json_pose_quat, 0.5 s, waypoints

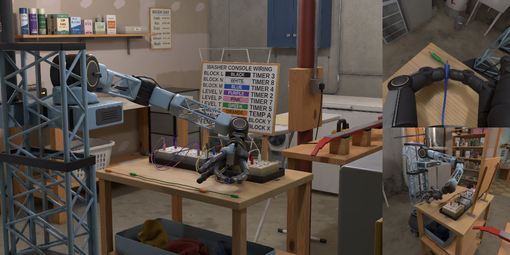R 435 -412 48, -78 -26 -57, -41 90 14, 4, tips 0 -13 159, 30 112 167, 0 14 160, -30 114 166. Base. Camera -1437 -1425 607, 83 53 -16, 53 -85 -1
{"arm": {"position": [0.435, -0.412, 0.048], "rotation": [0.462, 0.217, -0.859, 0.037], "gripper": 0.004, "thumb": [0.000, -0.013, 0.159], "index": [0.030, 0.112, 0.167], "middle": [0.000, 0.014, 0.160], "ring": [-0.030, 0.114, 0.166]}, "base": [0.000, 0.000, 0.000]}

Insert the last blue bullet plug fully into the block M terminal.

{"arm": {"position": [0.435, -0.412, 0.062], "rotation": [0.463, 0.217, -0.858, 0.037], "gripper": 0.000, "thumb": [0.000, -0.002, 0.151], "index": [0.030, 0.097, 0.176], "middle": [0.000, -0.003, 0.150], "ring": [-0.030, 0.099, 0.175]}, "base": [0.000, 0.000, -0.001]}
